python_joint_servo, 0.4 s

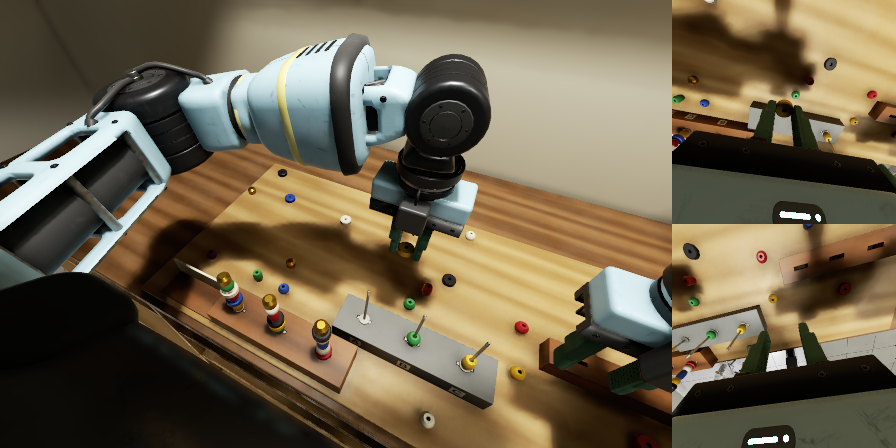R joints 129 44 -89 125 100 -92 82, 401 -161 945, -1 0 -100, -1 -100 0, 40. L joints 120 23 -82 102 91 -98 80, 476 59 937, 1 0 -100, 0 -100 0, 23. Torso joints 366. Base. Camera 200 35 1266, 61 30 -74, 45 -90 0
right.servo_j([2.247, 0.766, -1.553, 2.187, 1.741, -1.604, 1.439])
right.gripper.move(0.040)
left.servo_j([2.092, 0.397, -1.424, 1.782, 1.593, -1.709, 1.389])
left.gripper.move(0.023)
torso.move(0.366)
base.move(0.000, 0.000, 0.000)

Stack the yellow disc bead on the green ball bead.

right.servo_j([2.178, 1.052, -1.632, 2.231, 1.621, -1.559, 1.192])
left.servo_j([2.135, 0.304, -1.388, 1.919, 1.670, -1.739, 1.620])
left.gripper.move(0.017)
torso.move(0.368)
base.move(0.000, 0.000, 0.001)
